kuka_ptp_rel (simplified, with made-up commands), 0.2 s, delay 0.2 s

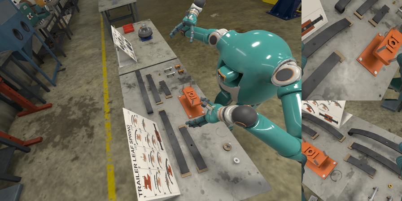R joints 28 79 67 142 -69 100 -59, 306 -302 404, 75 34 -57, 46 -88 8, 126, tips 0 -75 146, 12 74 147, -12 74 147. L joints 60 66 -10 111 -76 79 -93, 487 162 274, 22 -71 -67, -84 -48 23, 126, tips 0 75 145, 12 -74 147, -12 -74 147. Torso joints 441. Base. Camera 754 462 864, -12 -63 -77, -91 38 -17

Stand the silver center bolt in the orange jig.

R: PTP_REL {A1 -0.15, A2 -0.56, A3 0.01, A4 -0.24, A5 -0.25, A6 0.28, A7 -0.60}
L: PTP_REL {A1 0.52, A2 -0.25, A3 -0.48, A4 -0.09, A5 -0.30, A6 0.04, A7 0.29}
SET_base({forward 0.6, left -1.0, turn_left 0.01})
